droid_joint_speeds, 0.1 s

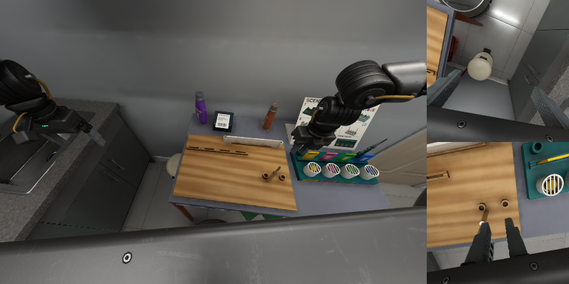R joints 115 56 -122 134 -73 1 -8, 388 -356 240, 2 -1 -100, -13 -99 0, 23. L joints 135 56 -130 125 -76 19 150, 414 395 338, 0 0 -100, 4 100 0, 110. Torso joints 887. Base. Camera 122 -5 712, 57 -4 -82, -8 -100 0

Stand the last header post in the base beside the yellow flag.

[-0.43, -0.52, 0.04, 0.36, 0.17, -0.50, 0.82, 0.79, -0.01, 0.00, 0.00, -0.01, 0.00, 0.00, 0.00, 0.00, 0.001, 0.000, 0.000, 0.00]
